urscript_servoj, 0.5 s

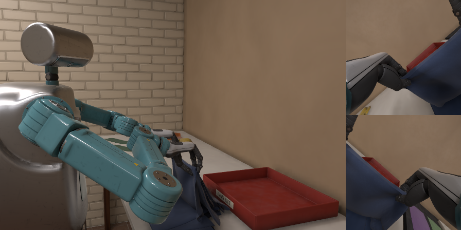R joints 62 36 -73 132 -2 -96 76, 498 -109 203, 50 0 -86, 86 -1 50, 4, tips 15 31 124, 21 49 125, 7 51 126. L joints 72 36 -84 131 3 -95 85, 500 97 202, 50 -1 -87, -87 1 -50, 3, tips 15 -33 125, 22 -51 126, 5 -51 125. Torso joints 323. Base. Camera 117 -970 520, 33 93 -14, 94 -33 1
servoj([1.0767, 0.6213, -1.2761, 2.3098, -0.0366, -1.6685, 1.3345]) # right
rq_move(244) # right
set_thumb([0.015, 0.031, 0.124]) # right
set_index([0.021, 0.049, 0.125]) # right
set_middle([0.007, 0.051, 0.126]) # right
servoj([1.2592, 0.6210, -1.4603, 2.2871, 0.0440, -1.6557, 1.4850]) # left
rq_move(247) # left
set_thumb([0.015, -0.033, 0.125]) # left
set_index([0.022, -0.051, 0.126]) # left
set_middle([0.005, -0.051, 0.125]) # left
set_torso([0.323])
set_base([0.000, 0.000, 0.0000])

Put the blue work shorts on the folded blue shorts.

servoj([0.9863, 0.6301, -1.3472, 2.4025, -0.1674, -1.7379, 1.3664]) # right
rq_move(255) # right
set_thumb([0.019, 0.064, 0.111]) # right
set_index([0.019, 0.028, 0.114]) # right
set_middle([0.005, 0.040, 0.120]) # right
servoj([1.1747, 0.6204, -1.5263, 2.3832, -0.0795, -1.7490, 1.5184]) # left
rq_move(255) # left
set_thumb([0.019, -0.065, 0.111]) # left
set_index([0.018, -0.029, 0.115]) # left
set_middle([0.005, -0.042, 0.120]) # left
